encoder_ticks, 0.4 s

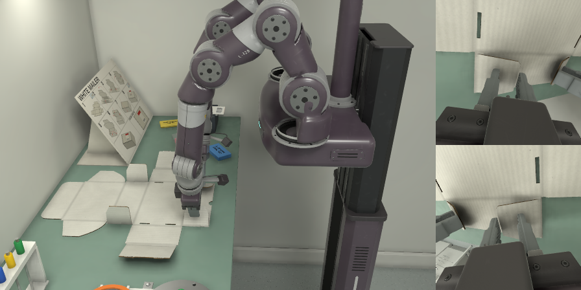R joints -8 27 84 63 84 25 -74, 333 -56 885, 0 42 -91, -1 -91 -42, 30. L joints -4 24 87 61 78 25 -72, 333 79 886, 0 -42 -91, 1 -91 42, 30. Torso joints 876. Base. Camera 178 1079 1650, 7 -87 -48, -100 -7 -2
1956,2350,3003,2761,2999,2332,1210,30,2006,2324,3042,2737,2930,2334,1231,30,876,0,0,2048

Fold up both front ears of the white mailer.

1933,2328,2999,2784,2999,2306,1230,33,1986,2318,3005,2791,2958,2307,1219,33,880,0,0,2048
